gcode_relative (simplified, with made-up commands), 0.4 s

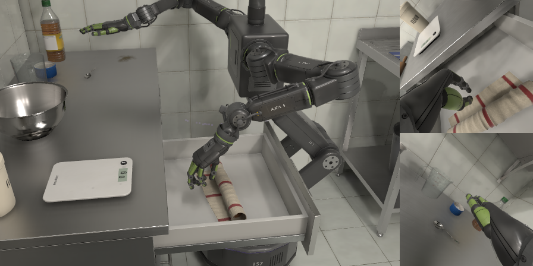R 616 -220 1032, 47 -2 -89, 89 -1 47, 29, tips 56 104 74, 27 143 97, 4 153 102, -18 145 97, -40 123 85. L 257 496 846, -12 0 -99, -99 -9 12, 16, tips 15 -39 124, 21 -59 125, 4 -80 125, -12 -103 121, -28 -67 109. Base. Camera 379 1450 1572, -9 -86 -51, -99 10 -1

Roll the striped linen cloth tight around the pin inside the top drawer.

T1 G91 G1 X0.5 Y0.3 Z-0.2 A0.0 B0.0 C0.0 S29.4
T2 G91 G1 X-7.8 Y-0.3 Z-1.1 A0.0 B0.0 C0.0 S16.0
